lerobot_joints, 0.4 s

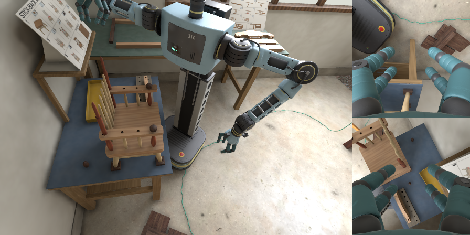R joints 94 83 -39 124 -70 107 -60, 358 -304 1265, 48 16 -86, 30 -95 -1, 48, tips 19 -32 131, 19 32 131, -19 32 131, -19 -32 131. L joints 86 111 -146 124 -127 32 73, 197 380 745, 15 -15 -98, 71 71 0, 50, tips 19 33 131, 19 -33 131, -19 -33 131, -19 33 131. Torso joints 724. Base. Camera 807 381 1595, -56 -30 -77, -56 82 9
{"right_j1.pos": 93.8, "right_j2.pos": 83.4, "right_j3.pos": -38.7, "right_j4.pos": 124.4, "right_j5.pos": -69.6, "right_j6.pos": 106.8, "right_j7.pos": -59.9, "right_grip.pos": 43, "right_thumb_x.pos": 18.6, "right_thumb_y.pos": -31.8, "right_thumb_z.pos": 131.2, "right_index_x.pos": 18.6, "right_index_y.pos": 32.4, "right_index_z.pos": 131.3, "right_middle_x.pos": -18.6, "right_middle_y.pos": 31.8, "right_middle_z.pos": 131.0, "right_ring_x.pos": -18.6, "right_ring_y.pos": -31.9, "right_ring_z.pos": 130.9, "left_j1.pos": 86.3, "left_j2.pos": 110.5, "left_j3.pos": -146.1, "left_j4.pos": 124.2, "left_j5.pos": -127.4, "left_j6.pos": 31.9, "left_j7.pos": 72.8, "left_grip.pos": 44, "left_thumb_x.pos": 18.6, "left_thumb_y.pos": 33.1, "left_thumb_z.pos": 131.3, "left_index_x.pos": 18.6, "left_index_y.pos": -32.7, "left_index_z.pos": 131.3, "left_middle_x.pos": -18.6, "left_middle_y.pos": -32.7, "left_middle_z.pos": 131.3, "left_ring_x.pos": -18.6, "left_ring_y.pos": 32.7, "left_ring_z.pos": 131.3, "t1.pos": 724.0, "forward.pos": 0.0, "left.pos": 0.0, "turn_left.pos": 0.0}

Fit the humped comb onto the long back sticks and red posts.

{"right_j1.pos": 83.0, "right_j2.pos": 90.6, "right_j3.pos": -47.5, "right_j4.pos": 131.3, "right_j5.pos": -85.6, "right_j6.pos": 103.6, "right_j7.pos": -34.6, "right_grip.pos": 43, "right_thumb_x.pos": 18.6, "right_thumb_y.pos": -31.6, "right_thumb_z.pos": 131.2, "right_index_x.pos": 18.6, "right_index_y.pos": 32.2, "right_index_z.pos": 131.2, "right_middle_x.pos": -18.6, "right_middle_y.pos": 31.5, "right_middle_z.pos": 131.0, "right_ring_x.pos": -18.6, "right_ring_y.pos": -31.7, "right_ring_z.pos": 130.8, "left_j1.pos": 86.3, "left_j2.pos": 110.6, "left_j3.pos": -146.1, "left_j4.pos": 124.2, "left_j5.pos": -127.4, "left_j6.pos": 32.0, "left_j7.pos": 72.8, "left_grip.pos": 44, "left_thumb_x.pos": 18.6, "left_thumb_y.pos": 33.3, "left_thumb_z.pos": 131.4, "left_index_x.pos": 18.6, "left_index_y.pos": -32.9, "left_index_z.pos": 131.3, "left_middle_x.pos": -18.6, "left_middle_y.pos": -32.9, "left_middle_z.pos": 131.3, "left_ring_x.pos": -18.6, "left_ring_y.pos": 32.9, "left_ring_z.pos": 131.3, "t1.pos": 724.0, "forward.pos": 0.1, "left.pos": 0.1, "turn_left.pos": 0.0}
